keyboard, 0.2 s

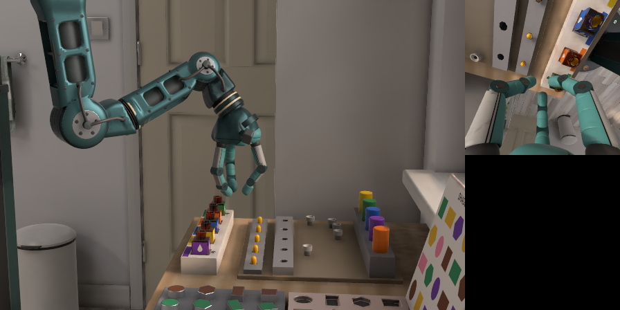R 7 335 1371, 0 100 0, -96 0 27, 25, tips 0 -21 152, 18 10 152, -18 10 152. Base. Camera 422, 0 19 98, 100 0 0

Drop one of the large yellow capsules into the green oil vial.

> d24 f8 s5 e7
